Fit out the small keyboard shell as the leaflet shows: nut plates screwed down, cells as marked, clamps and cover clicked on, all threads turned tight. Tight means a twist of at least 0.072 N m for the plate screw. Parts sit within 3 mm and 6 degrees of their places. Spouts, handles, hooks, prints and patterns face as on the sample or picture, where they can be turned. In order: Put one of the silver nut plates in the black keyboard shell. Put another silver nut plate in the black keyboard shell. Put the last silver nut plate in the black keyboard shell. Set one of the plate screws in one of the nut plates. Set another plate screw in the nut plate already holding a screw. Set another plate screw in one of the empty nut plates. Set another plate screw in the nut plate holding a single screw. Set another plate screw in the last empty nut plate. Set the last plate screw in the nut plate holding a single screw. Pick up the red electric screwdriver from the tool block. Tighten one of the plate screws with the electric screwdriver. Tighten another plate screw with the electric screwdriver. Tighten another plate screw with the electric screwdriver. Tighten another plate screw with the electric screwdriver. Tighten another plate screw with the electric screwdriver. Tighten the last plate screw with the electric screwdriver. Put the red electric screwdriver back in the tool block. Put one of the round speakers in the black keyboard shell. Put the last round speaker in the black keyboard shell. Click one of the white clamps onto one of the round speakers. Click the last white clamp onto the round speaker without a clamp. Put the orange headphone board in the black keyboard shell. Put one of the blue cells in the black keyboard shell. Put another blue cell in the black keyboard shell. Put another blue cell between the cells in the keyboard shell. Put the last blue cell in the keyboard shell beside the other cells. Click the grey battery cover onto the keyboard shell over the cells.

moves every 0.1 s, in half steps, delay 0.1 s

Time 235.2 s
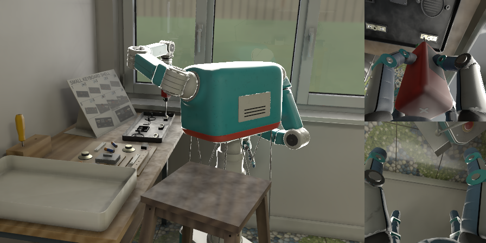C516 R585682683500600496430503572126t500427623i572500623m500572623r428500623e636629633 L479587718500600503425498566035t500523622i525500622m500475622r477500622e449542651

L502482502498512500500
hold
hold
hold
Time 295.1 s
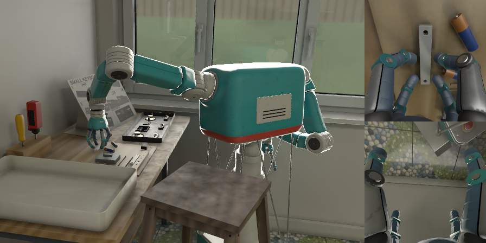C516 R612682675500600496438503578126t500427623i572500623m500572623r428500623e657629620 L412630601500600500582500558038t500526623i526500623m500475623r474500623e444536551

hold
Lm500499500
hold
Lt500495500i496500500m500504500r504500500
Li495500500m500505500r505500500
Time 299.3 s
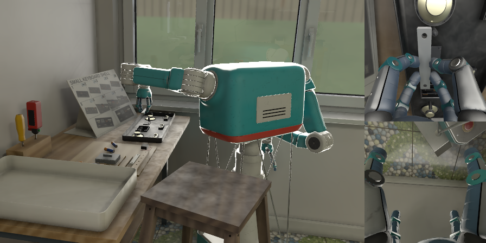C516 R612682675500600496438503578126t500427623i572500623m500572623r428500623e657628620 L452618708501600499579500561019t500515622i517500622m500483622r484500622e448558637

L529498572
L519500550
L508498525
hold
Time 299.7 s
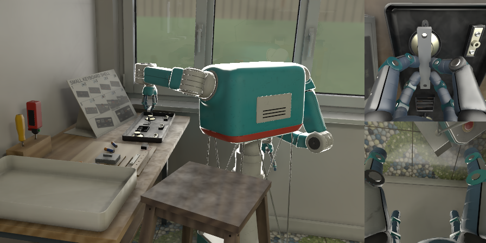C516 R612682675500600496438503578126t500427623i572500623m500572623r428500623e657628620 L457619720500600500579500561019t500515622i517500622m500483622r484500622e458560647

hold
hold
L500514500
L498530500500502500500
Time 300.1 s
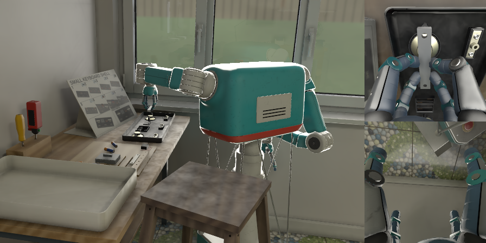C516 R612682675500600496438503578126t500427623i572500623m500572623r428500623e657628620 L457619720500600500579500561019t500515622i517500622m500483622r484500622e459560648

L500534498
L500526498
L500518500
L500512500
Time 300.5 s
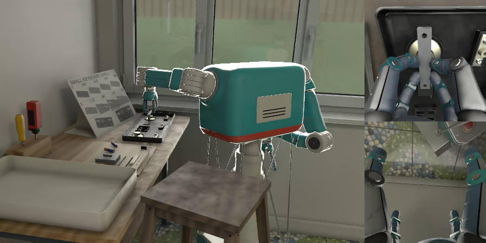C516 R612682675500600496438503578126t500427623i572500623m500572623r428500623e657628620 L457626720500600500579500561019t500515622i517500622m500483622r484500622e459563648

hold
hold
L500506498
L500512498
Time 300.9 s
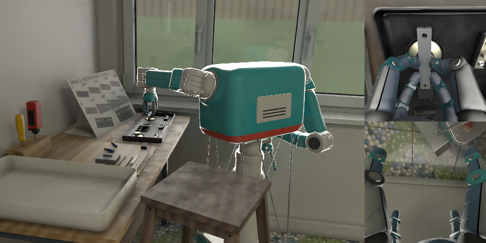C516 R612682675500600496438503578126t500427623i572500623m500572623r428500623e657628620 L457627720500600500580500561019t500515622i517500622m500483622r484500622e460564649

L500516498
L500522498
L500528498t500477485i466499474m501535473r534499474
L500532498t500476484m500533475r533500475
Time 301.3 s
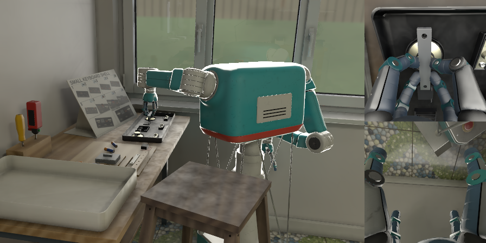C516 R612682675500600496438503578126t500427623i572500623m500572623r428500623e657628620 L457628720500600501579500561018t500515621i516500622m500484621r484500621e460565649

hold
hold
hold
L500524498
L500518498
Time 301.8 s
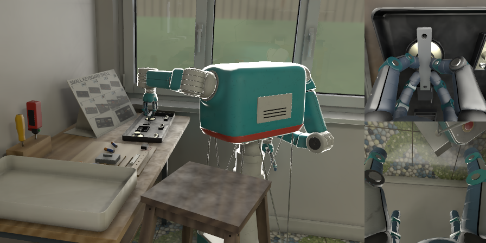C516 R612682674500600496438503578126t500427623i572500623m500572623r428500623e657628620 L457628720500600501579499561018t500515621i516500621m500484621r484500621e460565649

L500512498
L500506498
L500500498
L500496498
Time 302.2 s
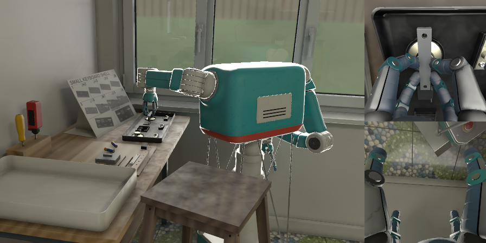C516 R612682675500600496438503578126t500427623i572500623m500572623r428500623e657628620 L457627720500600500580500561018t500515621i516500622m500484621r484500621e460565649

L500494498
hold
hold
hold
L500486500
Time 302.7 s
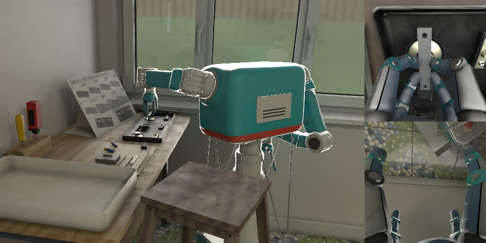C516 R612682675500600496438503578126t500427623i572500623m500572623r428500623e657628620 L457627720500600500580500561018t500515622i517500622m500484621r484500621e460564649

L500476500
L500472500
L502474498
L502482498
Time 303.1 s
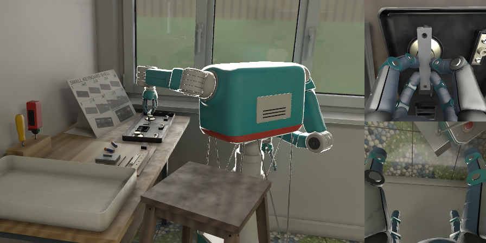C516 R612682675500600496438503578126t500427623i572500623m500572623r428500623e657628620 L457624720500600500579500561018t500515622i517500622m500484621r484500621e459562648

hold
hold
L500510500
L500520500500502500500
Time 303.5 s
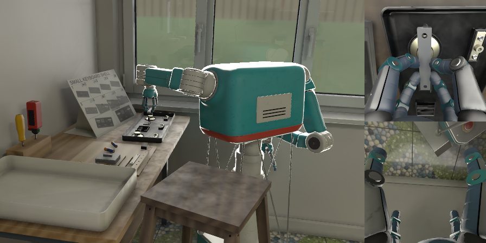C516 R612682675500600496438503578126t500427623i572500623m500572623r428500623e657628620 L457622720500600500579500561018t500515622i517500622m500484621r484500621e459561648

L500520498
L502514498
L502512498
L502510500
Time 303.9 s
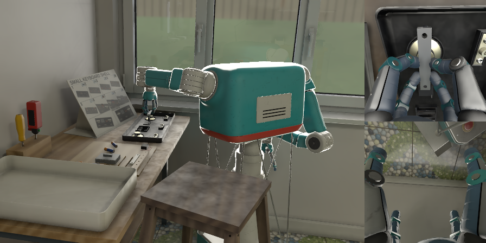C516 R612682675500600496438503578126t500427623i572500623m500572623r428500623e657628620 L457626720500600500580500560018t500515622i517500622m500484621r484500621e459563648

hold
hold
hold
L500506500
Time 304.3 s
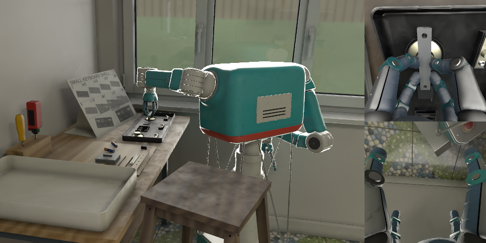C516 R612682675500600496438503578126t500427623i572500623m500572623r428500623e657628620 L457627720500600500580500560018t500515622i517500622m500484621r484500621e460564649

L500514498
L500520498
L500528498
L500534498
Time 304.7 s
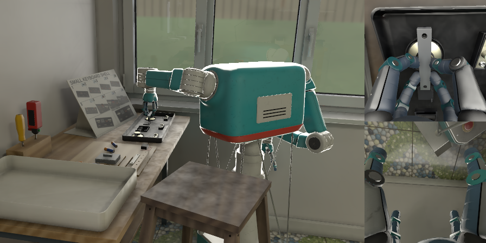C516 R612682675500600496438503578126t500427623i572500623m500572623r428500623e657628620 L457628720500600501580500560018t500515621i516500622m500484621r484500621e460565649

L500540498
hold
L500540498
hold
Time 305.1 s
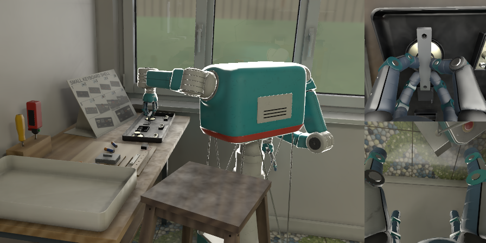C516 R612682674500600496438503578126t500427623i572500623m500572623r428500623e657628620 L457628720500600502580499560018t500515621i516500621m500484621r484500621e460565649

hold
L500532498
L500524498
L500518498
L500510498
L500502498
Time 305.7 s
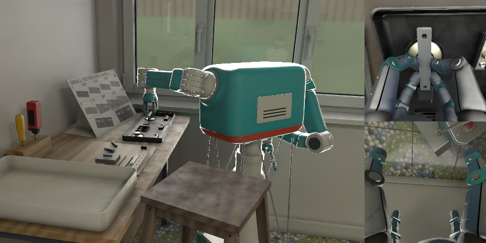C516 R612682675500600496438503578126t500427623i572500623m500572623r428500623e657628620 L457628720500600501580499560018t500515621i516500621m500484621r484500621e460565649

L500496498
hold
L500496498
hold
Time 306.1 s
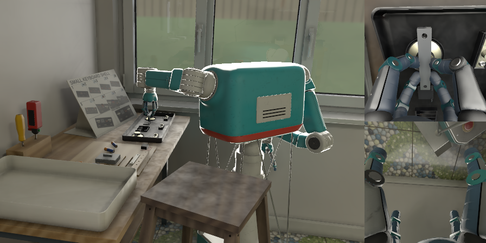C516 R612682675500600496438503578126t500427623i572500623m500572623r428500623e657628620 L457627720500600500580500560018t500515621i517500622m500484621r484500621e460564649

hold
L502486500
L502476500
L500470498
L500474498
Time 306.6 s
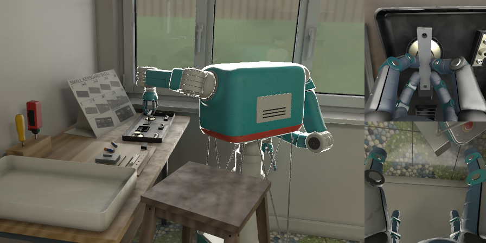C516 R612682675500600496438503578126t500427623i572500623m500572623r428500623e657628620 L457625720500600500580500560018t500515622i517500622m500484621r484500621e459563648

hold
L502492500
hold
hold
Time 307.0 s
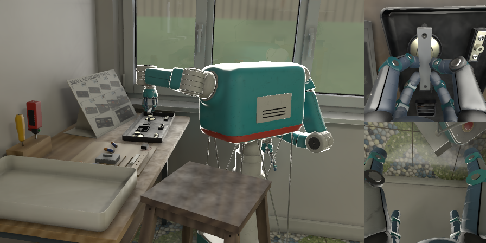C516 R612682675500600496438503578126t500427623i572500623m500572623r428500623e657628620 L457622720500600500580500560018t500515622i517500622m500484621r484500621e459561648

L500510500
L500520500
L500522498
L500516498
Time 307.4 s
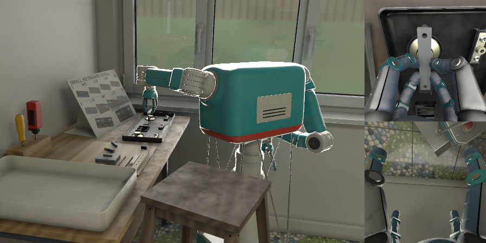C516 R612682675500600496438503578126t500427623i572500623m500572623r428500623e657628620 L457625720500600500580500560018t500515622i517500622m500484621r484500621e459563648

L502512498
L502508500
L502504500
hold
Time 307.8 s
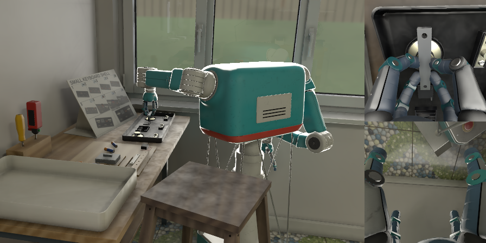C516 R612682675500600496438503578126t500427623i572500623m500572623r428500623e657628620 L457627720500600500580500560018t500515622i517500622m500484621r484500621e460564649

hold
L500504500
L500510498
L500516498
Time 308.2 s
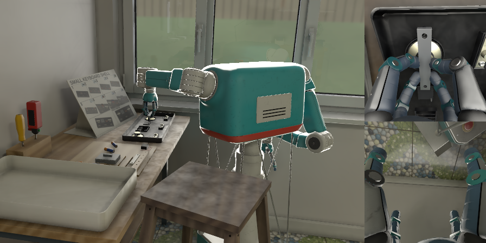C516 R612682675500600496438503578126t500427623i572500623m500572623r428500623e657628620 L457627720500600500580500560018t500515621i517500622m500484621r484500621e460565649

L500522498
L500528498
L500534498
L500540498
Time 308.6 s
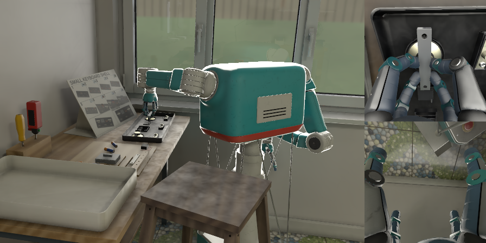C516 R612682674500600496438503578126t500427623i572500623m500572623r428500623e657628620 L457628720500600501580499560018t500515621i516500621m500484621r484500621e460565649

L500544498
hold
L500544498
hold
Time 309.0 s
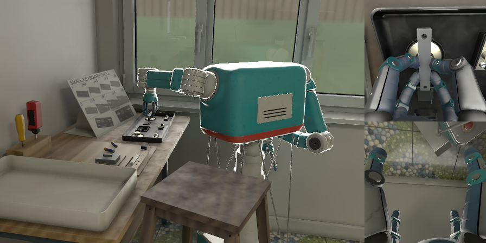C516 R612682674500600496438503578126t500427623i572500623m500572623r428500623e657628620 L457628720500600502580499560018t500515621i516500621m500484621r484500621e460565649

hold
L500536498
L500528498
L500520498496500501500
L500510498
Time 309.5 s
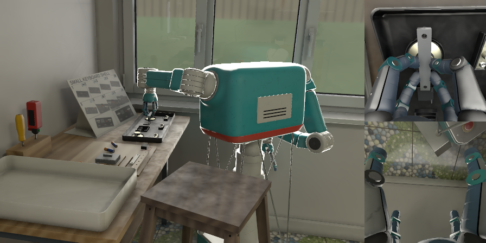C516 R612682674500600496438503578126t500427623i572500623m500572623r428500623e657628620 L457628720500600501580499560018t500515621i516500621m500484621r484500621e460565649

L500502498
L500496498
L500494498
hold
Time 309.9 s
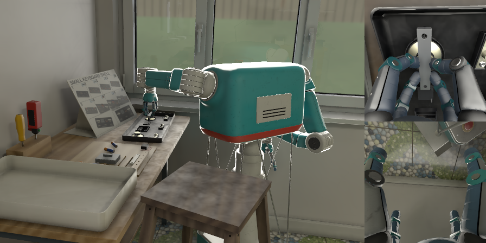C516 R612682675500600496438503578126t500427623i572500623m500572623r428500623e657628620 L457628720500600500580500560018t500515621i517500622m500484621r484500621e460565649

hold
Lt500487494i481500490m500519490r519500490
L502496500t500500499i499500500m500501500r501500500
Lt500501500i501500500m500499500r499500500
Lt500502499i502500499m500498499r498500499
Lt500503499i502500499m500497499r497500499
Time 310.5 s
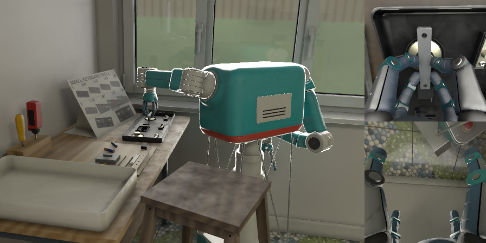C516 R612682675500600496438503578126t500427623i572500623m500572623r428500623e657628620 L457627720500600500580500560022t500517622i519500623m500482623r482500623e460564649

Lt500505500i505500500m500495500r495500500
Lt500507501i506500501m500494501r493500501
Li506500501m500495501
Lt500503501i503500501m500497501r497500501
